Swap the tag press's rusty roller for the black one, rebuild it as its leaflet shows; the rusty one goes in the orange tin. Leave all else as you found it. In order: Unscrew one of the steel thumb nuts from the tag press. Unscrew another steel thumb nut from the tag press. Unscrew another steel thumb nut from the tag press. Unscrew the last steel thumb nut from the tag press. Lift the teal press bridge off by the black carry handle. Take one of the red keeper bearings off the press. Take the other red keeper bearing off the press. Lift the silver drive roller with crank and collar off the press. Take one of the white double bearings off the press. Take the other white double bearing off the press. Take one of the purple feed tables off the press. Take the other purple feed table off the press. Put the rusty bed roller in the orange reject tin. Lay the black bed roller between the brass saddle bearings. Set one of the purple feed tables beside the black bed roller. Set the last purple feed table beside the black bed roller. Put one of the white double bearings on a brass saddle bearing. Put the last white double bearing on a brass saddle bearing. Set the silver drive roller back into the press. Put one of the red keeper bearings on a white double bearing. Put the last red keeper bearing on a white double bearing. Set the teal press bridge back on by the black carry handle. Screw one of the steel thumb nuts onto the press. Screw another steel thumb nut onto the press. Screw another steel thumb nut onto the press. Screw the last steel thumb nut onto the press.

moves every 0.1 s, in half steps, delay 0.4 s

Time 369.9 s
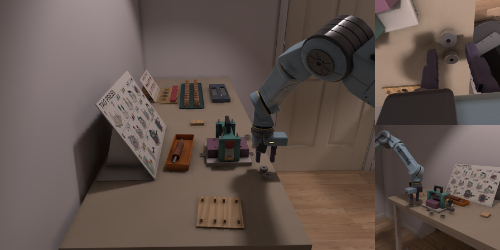C524 R556627451500600500600500499034e569529387

R499532498
R502536499
R504528500
R506514499
R506502499
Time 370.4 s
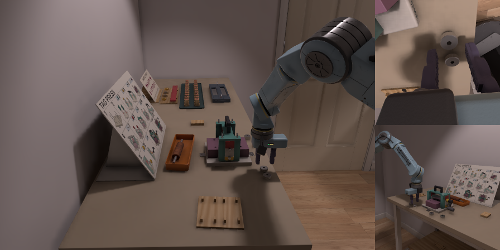C524 R556630451500600500600500499034e568530388

hold
hold
R500500500500500500465
hold
hold
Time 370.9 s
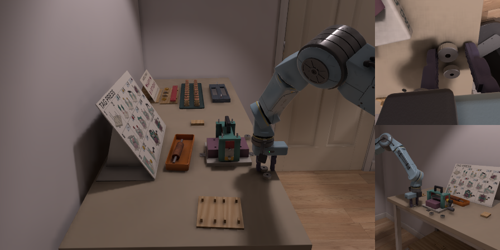C524 R557635451500600500600500499034e568533390

hold
hold
hold
hold
hold
